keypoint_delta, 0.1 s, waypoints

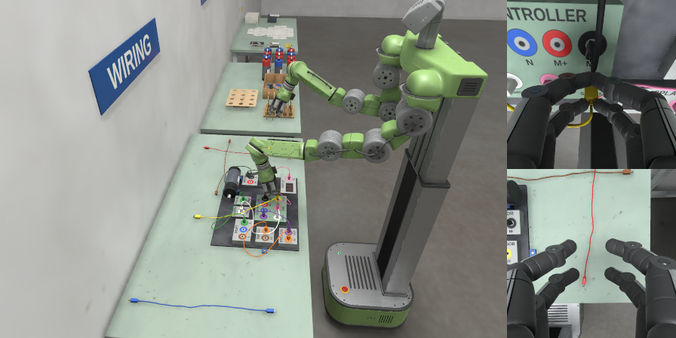R 109 857 1670, -41 91 3, 8 0 100, 30, tips 18 -23 147, 18 23 146, -18 23 147, -18 -23 147. L 91 1052 1257, 31 95 -2, 8 0 100, 0, tips 18 5 141, 18 -4 142, -18 -10 147, -18 10 147. Base. Camera 1925, 0 59 81, 100 0 0

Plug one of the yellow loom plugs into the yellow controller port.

R500500500500501503498500494t500501500i500500500m500500500r500499500 L500508500500499500500500500t500492495i500514491m500529484r500471484 B500500500
